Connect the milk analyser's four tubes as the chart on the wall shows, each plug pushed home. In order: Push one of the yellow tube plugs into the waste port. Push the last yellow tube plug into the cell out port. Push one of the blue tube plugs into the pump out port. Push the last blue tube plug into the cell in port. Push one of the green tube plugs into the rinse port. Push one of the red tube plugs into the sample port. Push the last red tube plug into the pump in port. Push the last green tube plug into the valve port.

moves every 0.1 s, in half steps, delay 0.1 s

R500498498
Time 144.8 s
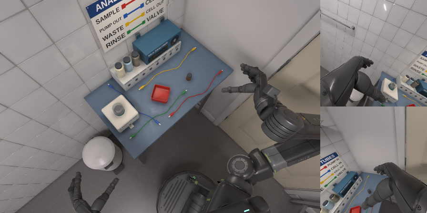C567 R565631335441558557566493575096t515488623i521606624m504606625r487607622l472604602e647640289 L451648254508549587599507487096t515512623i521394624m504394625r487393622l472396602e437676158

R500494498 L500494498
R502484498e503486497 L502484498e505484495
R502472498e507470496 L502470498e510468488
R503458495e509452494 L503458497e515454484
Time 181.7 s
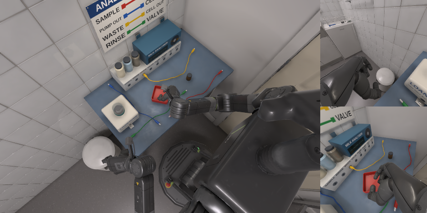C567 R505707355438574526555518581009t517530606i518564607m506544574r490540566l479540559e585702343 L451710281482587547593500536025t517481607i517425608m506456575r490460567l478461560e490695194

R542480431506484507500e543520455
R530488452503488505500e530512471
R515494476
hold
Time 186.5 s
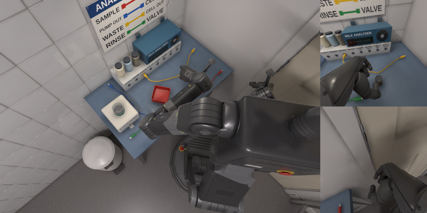C567 R627704371482571569598517508009t517530606i518564607m506544574r490540566l478539560e663707297 L545715393530586540581500441025t517481607i517425608m506456575r490460567l478461560e492697311

L509566521
L505550513
L503530505
L502514502
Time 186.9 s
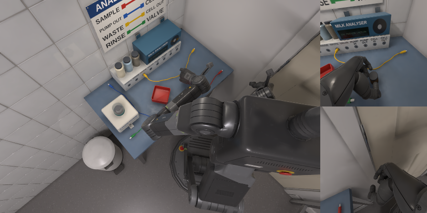C567 R627704372482571569598517508009t517530606i518564607m506544574r490540566l478539560e663707297 L546728397529586541581500441025t517481607i517425608m506456575r490460567l478461560e495699310

hold
hold
hold
Lt500497500i500503500
Lt500494499i500505500
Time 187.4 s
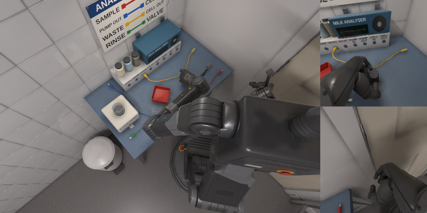C567 R627704371482571569598517508009t517530606i518564607m506544574r490540566l478539560e663707297 L546730398529586541581500441025t517481607i517425608m506456575r490460567l478461560e496699309

hold
Li501505500
Li501505500
Li501505500
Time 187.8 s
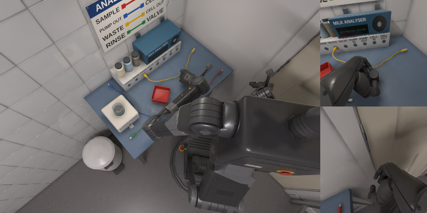C567 R627704371482571569598517508009t517530606i518564607m506544574r490540566l478539560e663707297 L546730398529586541581500441016t517475606i517431608m506456575r490460567l478461560e496699309

Lt501498500i500505500
Lt501500500i500501499m500500499r500500499
L502492500t500497499i500503498m500500497r500500497l501500498
L508486498t500494498i501506497l501500497
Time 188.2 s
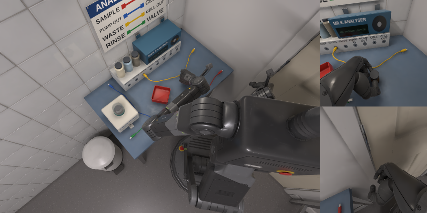C567 R627704371482571569598517508009t517530606i518564607m506544574r490540566l478539560e663707297 L546730398529586541581500441014t517475606i517434608m506456574r490460566l478461560e496699309

L523482493t500493498i501507497m500500497r500500497
L536486488t500492497i501509497m500500497r500500497l501500497
L540498487i502510497m500500497r500500497
L535510490t501491497m500500497r500500497l501500498e523510503
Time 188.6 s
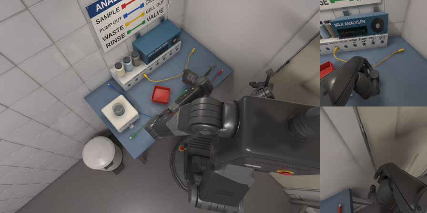C567 R627704371482571569598517508009t517530606i518564607m506544574r490540566l478539560e663707297 L551727396529586541581500441013t517473606i517434608m506456570r490460562l479461556e498700310

L523516493t500491497i502510496m500500497r500500497l500500498
L510512498m500500497l500500498
Lt500491496m500500497r500499497l500500498
L500502500m500500497l500499498
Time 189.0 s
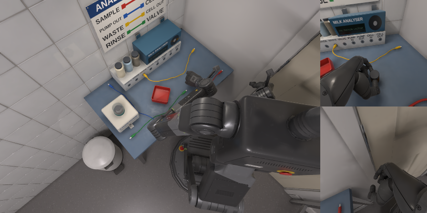C567 R627704371482571569598517508009t517530606i518564607m506544574r490540566l478539560e663707297 L554730395529586541581500441013t517473607i518434608m506456566r490460559l479461554e501702310

hold
Lm500499498r499499498
hold
Lt500495498i501506498r500499500
Lt499500500i500501500m500501501r501501501
Lt500501500i500499500
Lt500502500i500498500
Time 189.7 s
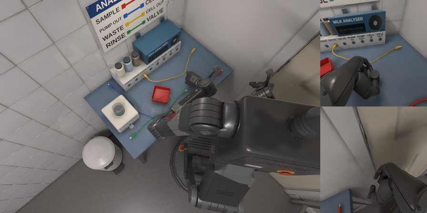C567 R627704371482571569598517508009t517530606i518564607m506544574r490540566l478539560e663707297 L554730394529586541581500441013t517473607i518434608m506455563r490458557l479460552e501702310

Lt500503500i500498500
L500498502t500503500i500497500
L500492502t499507500i499492499m500500504r500501502l500500503
L500480502t499505500i499493499m500500506r499499504l500501503
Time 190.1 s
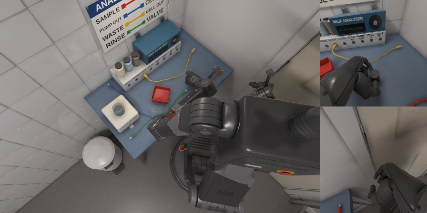C567 R627704371482571569598517508009t517530606i518564607m506544574r490540566l478539560e663707297 L554730394529587541581500441018t517477607i518431609m506456564r491459558l479460552e501702310

L501464512502500498500m500500506r499500505
L498448529503498497500i499499500m500500506r499501504l500501504
L498448554505498497500r500501503
L499460580m500500503r500500502l500500503e518494564
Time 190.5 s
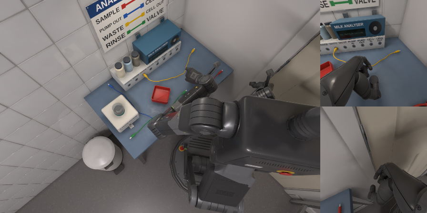C567 R627704371482570569598517508009t517530606i518564607m506544574r490540566l478539560e663707297 L554723398530585542582500442025t516481607i516425608m506456572r490460563l478461556e502702312

L501480596502498500500r500500502e524492572
L500496602500496500500r500500502l501500502e530492571
L500508602500496500500e535490564
L500516600502496500500e534488560
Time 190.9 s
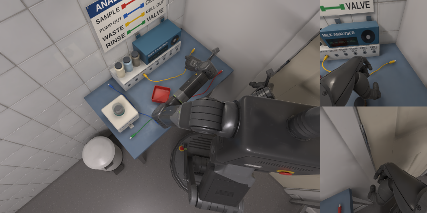C567 R627704372482571569598517508009t517530606i518564607m506544574r490540566l478539560e663707297 L554720416530585544583500444025t516481607i516425608m506456574r490460566l479461559e506700325

L499520598502496500500
L499526598
L501526586500498500500
L500522566500498500500
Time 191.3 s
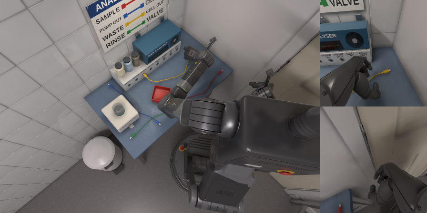C567 R627704372482571568598517508009t517530606i518564607m506544574r490540566l478539560e663707297 L553724436529585545584500445025t516481607i516425608m506456574r490460566l479461560e513698336

L500514539
L500506518
hold
hold
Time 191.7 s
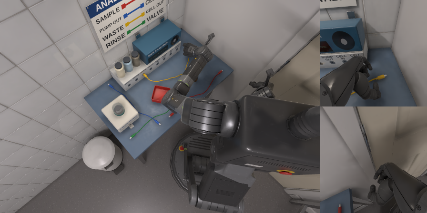C567 R627704372482571568598517508009t517530606i518564607m506544574r490540566l478539560e663707297 L553727443529585545584500446025t516481607i516425608m506456574r490460566l479461560e518696342

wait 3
L502498498
hold
L500498498
L500498498
hold
hold
L504510509t501495500i501506500
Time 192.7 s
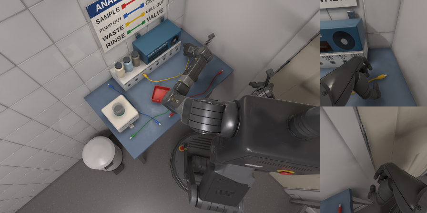C567 R627704372482571568598517508009t517530606i518564607m506544574r490540566l478539560e663707297 L553727443529585545584500446025t516481607i516425608m506456574r490460566l479461560e518696341

L508524519t501489500i501511500
L512540526t500498499i500502499
L512548526t500502500i500501500e522494516
L510542518t500501500i500503500e517496513
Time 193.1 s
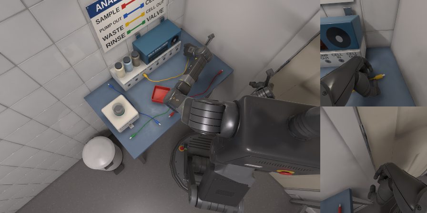C567 R627704372482571568598517508009t517530606i518564607m506544574r490540566l478539560e663707297 L554731446529585545584500446014t517474607i517433608m506456574r490460566l479461560e521696343

L506526509t500498500e510498506
L502512502t500496500
L500504498t500495500i500502500
hold
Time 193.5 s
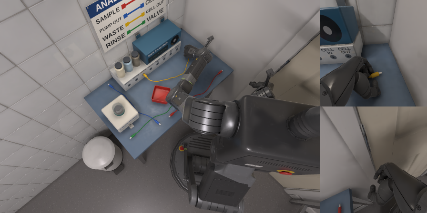C567 R627704372482571568598517508009t517530606i518564607m506544574r490540566l478539560e663707297 L556737449529584545584500446014t517475606i517435608m506456574r490460566l479461560e523695345

hold
Lt500500499i501503499
Lt500496498i501507497m500500497r500499498l500500498
Lt500493497i501510496r500500497
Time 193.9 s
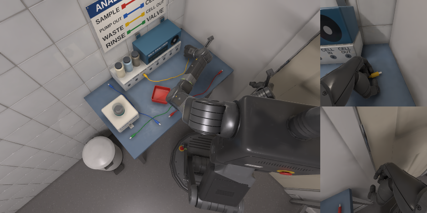C567 R627704372482571569598517508009t517530606i518564607m506544574r490540566l478539560e663707297 L556737449529584545584500446010t518471606i518436608m506456574r490460566l479461560e523695345

Lt500492498i501508497m500500497r500500497l501500497
Lt500502502i499494503m500500502r500500502l500500501
Li499492503
Lt500505502i499491503
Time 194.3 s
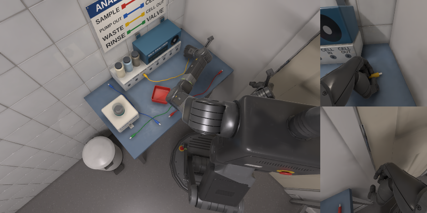C567 R627704372482571568598517508009t517530606i518564607m506544574r490540566l478539560e663707297 L556737449529585545584500446002t518467605i519442606m506457571r490460564l479461557e523695345

Lm500500502r500499502l500500501
Li499497501m500500501
L500502498500498500500t499496500i500504500
L500500498502498500500r500500499
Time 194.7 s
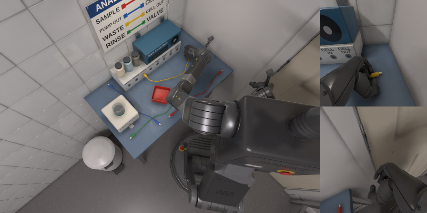C567 R627704372482571569598517508009t517530606i518564607m506544574r490540566l478539560e663707297 L556737449529584545584500446010t518471606i518435608m506457574r490459567l479461560e523695345

Li500505500
L500500498500500500500i501505500
Lt500498500i501505500
Li501505500
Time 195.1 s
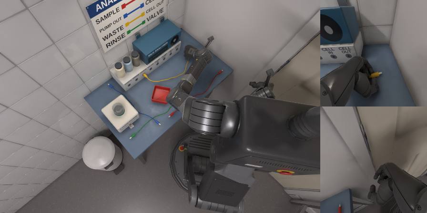C567 R627704372482571568598517508009t517530606i518564607m506544574r490540566l478539560e663707297 L556737449529584546585500447003t518467606i518440608m506457574r490459566l479461560e523696345

Lt500499499i500503498
Lt501492496i502509495m500500497r500500498l500499498
L500494498498498500500t502486492i503514491r500500497l501500497
L499484496498494498500t501489495i502511495m500500497l501499497
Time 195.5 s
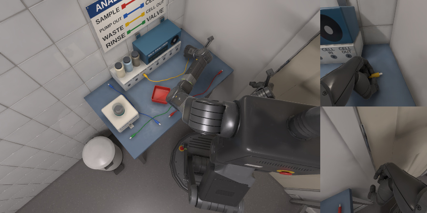C567 R627704372482571568598517508009t517530606i518564607m506544574r490540566l478539560e663707297 L556737449529584546585500447001t518466606i519443607m506457574r490460565l478461559e523696345

L496468493497486495500m500500497r500500497l501499497
L493456487496476493500t500494497i501506497m500500497r500500497
L490454482496470491500m500500497l500500498
L489458480495464489500t501493496i500507496m500500497r500500497l500500498
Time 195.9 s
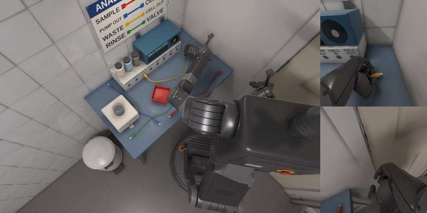C567 R627704372482571568598517508009t517530606i518564607m506544574r490540566l478539560e663707297 L555733447527585546589497454001t518466606i520444608m506456569r490459562l479460555e524696345

L487468480495464489500t501491496i501509495m500500497l500500498
L488474482495462487500t501490495i502510494m500500497r500499497l500499498
L487482480497462486500t501491496i501509495m500500497l500499498e512496510
L487486480497462486500t500494497i501507496r500499498e503492512
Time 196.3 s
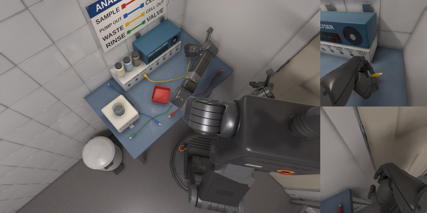C567 R627704372482571568598517508009t517530606i518564607m506544574r490540566l478539560e663707297 L552726444522584549597488477001t517466606i519444608m507456566r490459559l479460553e529696345

L487490480497464488500m500499498l500499499e502492510
L487492480499464488500r499499499l500499499e512496506
L487496480499462488500m500499499
L487498480501462487500
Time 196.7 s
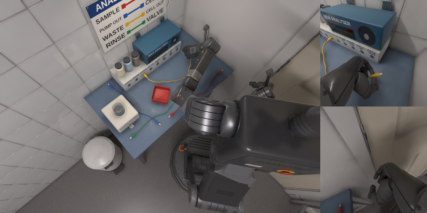C567 R627704372482571568598517508009t517530606i518564607m506544574r490540566l478539560e663707297 L549724440517583553598479502001t517466606i519444608m507456563r490458557l478458551e530695347

L487500480501462485500
L487502480501464487500
L486502483501464487500
L486502485501462487500
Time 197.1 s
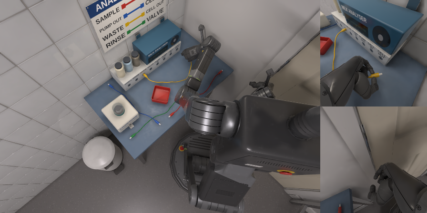C567 R627704372482571568598517508009t517530606i518564607m506544574r490540566l478539560e663707296 L546724437510581557592470526001t517466606i519444608m507455563r490458556l478458551e534696346

L485504487503462487500
L484506491504462489500
L480510494502464489500
L480512500502466489500
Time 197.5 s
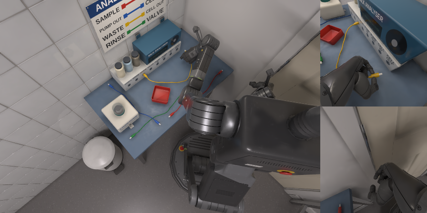C567 R627704372482571568598517508009t517530606i518564607m506544574r490540566l478539560e663707296 L543725434502580560580462547001t517466606i519444608m507455563r490458556l478458551e538696346

L481514506500472492500
L484512510499480496500
L489508507500490498500
L495502503500496498500
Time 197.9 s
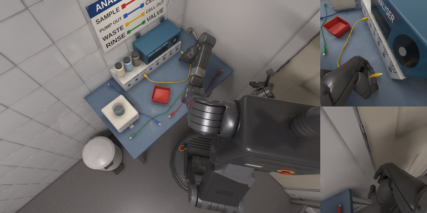C567 R627704372482571568598517508009t517530606i518564607m506544574r490540566l478539560e663707296 L539728435495580560567458561001t517466606i519444608m507455563r490458556l478458551e541694348

hold
hold
hold
L497498503500498502500
L492500508502496502500
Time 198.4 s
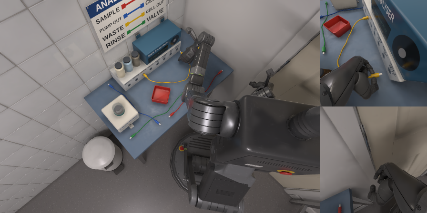C567 R627704372482571568598517508009t517530606i518564607m506544574r490540566l478539560e663707296 L538729436494580560565457563001t517466606i519444608m507455563r490458556l478458551e541693349

L487500513503492503500
L485502516503492503500
L487500515503494503500
L490500510503496503500
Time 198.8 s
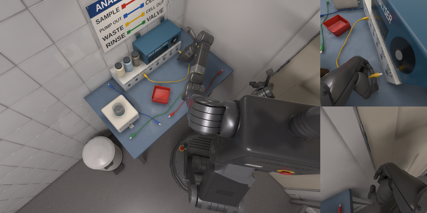C567 R627704372482571568598517508009t517530606i518564607m506544574r490540566l478539560e663707296 L536729438490579561563458565001t517466606i519444608m507455563r490458556l478458551e541692351

L492498508
L492498508
L492496508
L493496506
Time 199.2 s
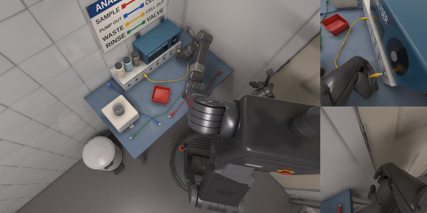C567 R627704372482571568598517508009t517530606i518564607m506544574r490540566l478539560e663707296 L534729440488578561563458565001t517466606i519444608m507455563r490458556l478458551e541690353

L495496505
L495496507t500493497i502508496r500499499
L495496507t500492496i502509495
Lt500490495i502511494
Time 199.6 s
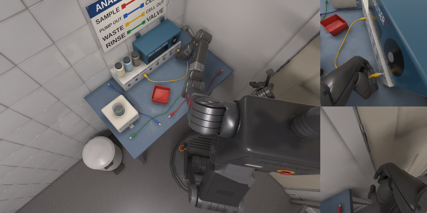C567 R627704372482571569598517508009t517530606i518564607m506544574r490540566l478539560e663707296 L533729441488578561563458565001t516465606i519443608m507455563r490458556l478458551e541690354

Lt501489494i502512493
Lt502488494i503514492
Lt502486493i503515491
L495496507t504478486i505522483m500500501r500500501l500501501
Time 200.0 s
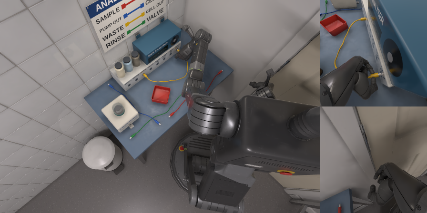C567 R627704372482571569598517508009t517530606i518564607m506544574r490540566l478539560e663707296 L533729442488578561563458566001t515465605i518443608m507455563r490457556l478458551e541689354

L494496512t506470477i507528474
L494494518i507529473
L495494524t507470476i508530472m500500499r500500499l501500500
L490492521t508471477
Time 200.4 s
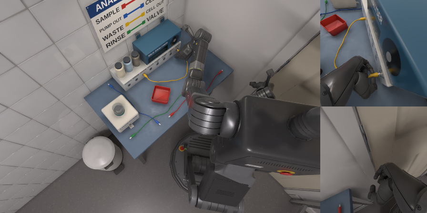C567 R627704371482571569598517508009t517530606i518564607m506544574r490540566l478539560e663707296 L533729442488578561563458566000t514463605i518442608m506455564r490457557l478459552e541689355

L478492511502500500500t507474479i508533472
hold
L486496520t509474478i509533474
L490496521
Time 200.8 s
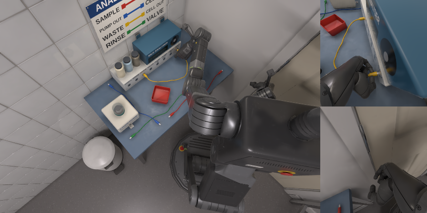C567 R628704371482570569598518508009t517530606i518564607m506544574r490540566l478539560e663707296 L532729443489578561563458566000t512460604i518439607m507455563r490457556l478459551e541688355

L482494510
L479494509
L490494519
L490494519
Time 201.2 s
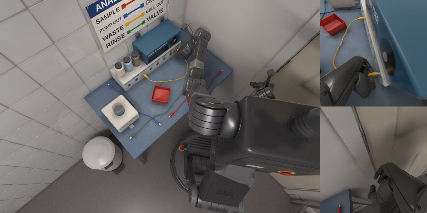C567 R628704371482570569598518508009t517530606i518564607m506544574r490540566l478539560e663707296 L532729444489578561563458566000t512459604i518439607m507455562r490457556l478459551e541688356

L479494509
L479494509
L488494519
L490494519
